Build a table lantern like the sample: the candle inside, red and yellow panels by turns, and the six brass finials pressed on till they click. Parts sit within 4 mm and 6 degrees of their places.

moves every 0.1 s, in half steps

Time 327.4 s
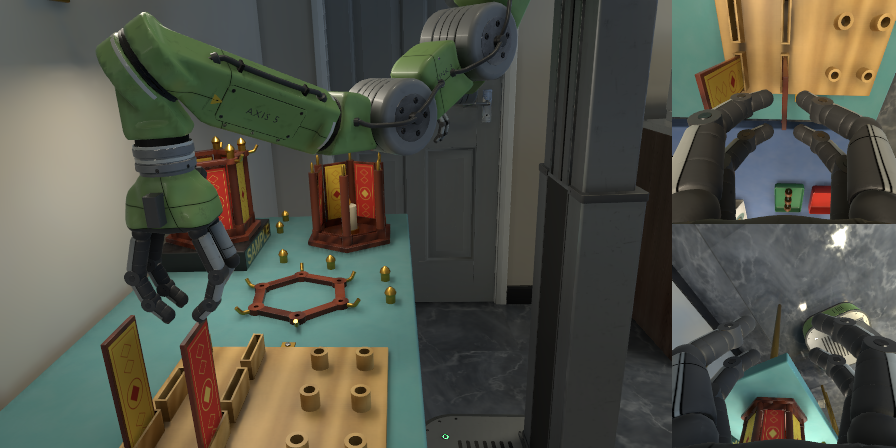C518 R567568662500600500585500448051t518467647i518533647m482532646r482468646e572524587 L452564380500600500599500489020t518518646i518482646m482482646r482518646e513522423

L502512500
L502526498
L504544498
L504552498
L504550500
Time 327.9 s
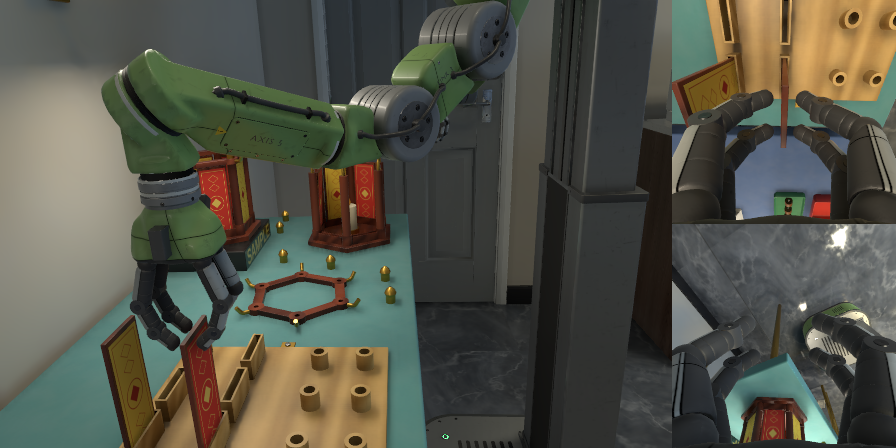C518 R567568662500600500585500448051t518467647i518533647m482532646r482468646e572524587 L452574380500600500599500489020t518518646i518482646m482482646r482518646e514524423

L502534498500500502500
L502518500
hold
hold
Lt500498500i500502500m500502500r500498500
Lt500496500i500505500m500505500r500496500
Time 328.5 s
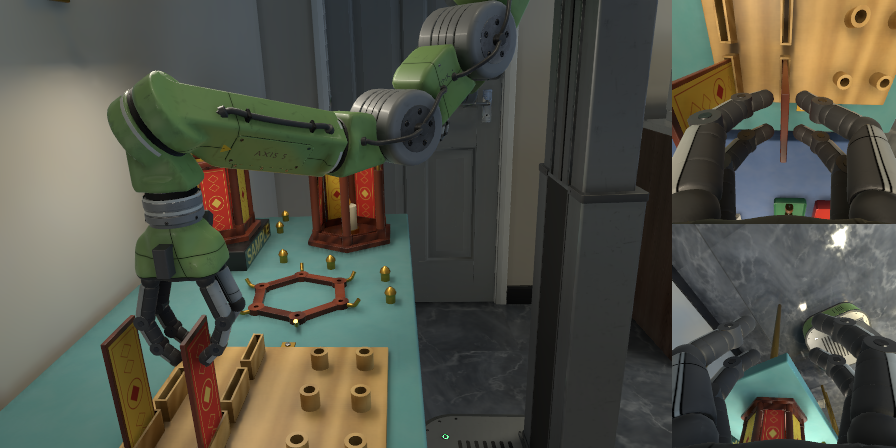C518 R567568662500600500585500448051t518467647i518533647m482532646r482468646e572524587 L452578380499600500599501489018t518517646i518483646m482483646r482517646e515525424

Lr500496500
Lt500496500i500505500m500505500r500496500
Lt500496500i500505500m500505500r500496500
Lt500496500i500505500m500505500r500496500
Lt500496500i500505500m500505500r500496500
